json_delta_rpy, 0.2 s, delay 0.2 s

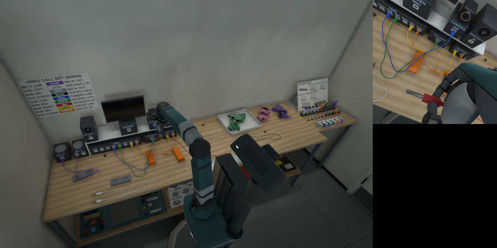R 188 -410 361, 18 50 -85, -20 -82 -53, 3, tips 18 34 106, 18 58 108, 6 45 64. Base. Camera 365 490 1282, -27 -70 -66, -94 33 3

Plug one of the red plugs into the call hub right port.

{"arm": {"grip": 0.00}, "base": {"forward": 26.2, "left": 0.0, "turn_left": 0.0}}
